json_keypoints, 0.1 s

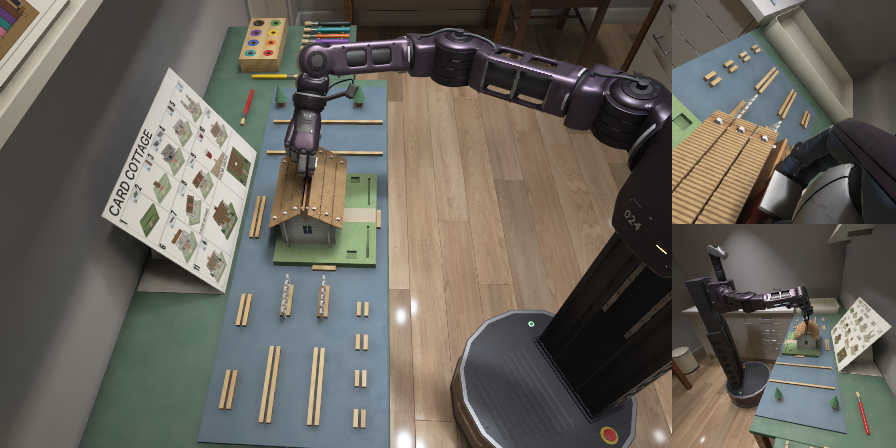R 551 -417 188, 15 -6 -99, 46 89 1, 19, tips 13 22 104, 20 53 105, 5 55 105, -9 36 47, -18 35 43. Base. Camera 709 241 877, -18 -58 -80, -93 36 -5
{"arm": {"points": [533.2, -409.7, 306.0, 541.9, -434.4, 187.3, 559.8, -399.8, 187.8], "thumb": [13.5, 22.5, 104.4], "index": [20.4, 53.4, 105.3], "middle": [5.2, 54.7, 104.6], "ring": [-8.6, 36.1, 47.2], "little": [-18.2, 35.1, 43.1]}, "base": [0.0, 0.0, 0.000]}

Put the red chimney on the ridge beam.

{"arm": {"points": [534.5, -410.4, 301.4, 546.3, -428.5, 182.8, 557.3, -407.2, 183.0], "thumb": [14.4, 38.1, 99.7], "index": [18.4, 44.2, 102.5], "middle": [5.0, 49.6, 102.9], "ring": [-8.9, 35.5, 46.7], "little": [-17.8, 35.1, 43.2]}, "base": [0.1, 0.0, 0.000]}
